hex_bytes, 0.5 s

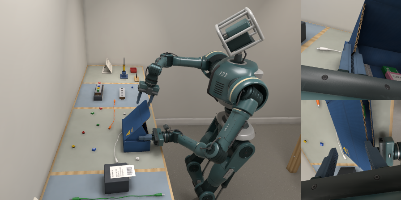R -2 651 1210, -25 97 -3, 96 26 13, 56. L -7 810 1096, -99 -2 -14, -14 -1 99, 2. Base. Camera 906, 3 46 89, 100 -6 0

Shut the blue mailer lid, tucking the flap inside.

79B89BA8580880E7D87E9800800800800800800FFD800800800
